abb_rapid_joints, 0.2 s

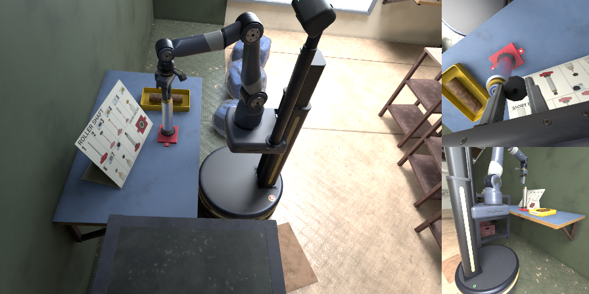R joints -12 19 78 0 82 -150, 472 92 1038, 0 1 -100, 31 95 0, 32. Torso joints 428. Base. Camera 402 1119 1938, -13 -63 -77, -99 7 11
MoveAbsJ [-12.4,19.5,78.2,0.4,82.4,-149.6], vmax, fine, tool0;
g_MoveTo 32.3;
Set_torso [427.6];
Set_base [0.0,0.0,0.0];

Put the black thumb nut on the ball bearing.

MoveAbsJ [-7.3,19.1,78.9,0.3,82.2,-159.1], vmax, fine, tool0;
g_MoveTo 0.0;
Set_base [0.1,0.0,0.0];
